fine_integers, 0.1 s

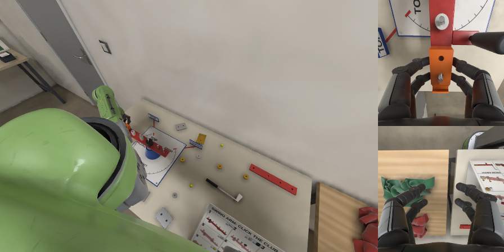R 112 -547 243, 0 0 -100, 0 100 0, 60, tips 18 -38 146, 18 38 146, -18 38 146, -18 -38 146. L 351 688 154, 1 -1 -100, -100 2 -1, 34, tips 19 25 146, 18 -25 146, -18 -25 146, -18 25 146. Base. Camera 96 40 864, 52 31 -79, 51 -86 0
11170,-54739,24323,-4,-31398,24,5957,1842,-3782,14637,1842,3776,14618,-1842,3776,14618,-1842,-3785,14647,35096,68825,15390,21945,-22460,141,3386,1864,2450,14591,1842,-2535,14600,-1842,-2509,14609,-1842,2483,14593,0,0,0

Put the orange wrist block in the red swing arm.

11151,-54774,24307,-3,-31400,2,5991,1842,-3764,14644,1842,3806,14622,-1842,3806,14622,-1842,-3806,14622,35130,68780,14833,21959,-22460,142,1890,1859,560,13857,1842,266,13500,-1842,297,13507,-1842,-230,13538,0,9,1
